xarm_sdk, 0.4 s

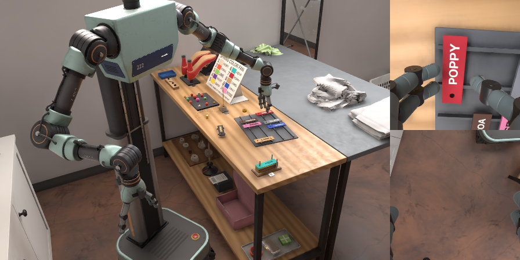R 347 -384 147, 0 0 -100, 0 100 0, 126, tips 0 -75 146, 12 74 147, -12 74 147. L 270 680 50, 1 1 -100, 79 -61 0, 34, tips 0 26 145, 12 -25 146, -12 -25 147. Base. Camera 1056 -906 976, -55 66 -51, 79 60 -7
right.set_servo_cartesian([346.6, -383.6, 146.5, -180.0, -0.1, -180.0])
right.set_gripper_position(850)
right.move_thumb(0.0, -74.9, 145.6)
right.move_index(11.5, 73.7, 146.7)
right.move_middle(-11.5, 73.7, 146.7)
left.set_servo_cartesian([269.5, 680.3, 49.6, 179.8, -1.0, 52.4])
left.set_gripper_position(226)
left.move_thumb(0.0, 25.8, 145.3)
left.move_index(11.5, -24.8, 146.5)
left.move_middle(-11.5, -24.9, 146.5)
base.move(0.0, 0.0, 0.0)

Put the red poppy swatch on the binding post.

right.set_servo_cartesian([346.6, -383.9, 146.3, -180.0, -0.2, -180.0])
right.move_index(11.5, 73.6, 146.8)
right.move_middle(-11.5, 73.6, 146.8)
left.set_servo_cartesian([267.6, 680.6, 47.2, 180.2, 0.1, 52.2])
left.set_gripper_position(224)
left.move_thumb(0.0, 25.5, 145.3)
left.move_index(11.5, -24.5, 146.5)
left.move_middle(-11.5, -24.7, 146.8)
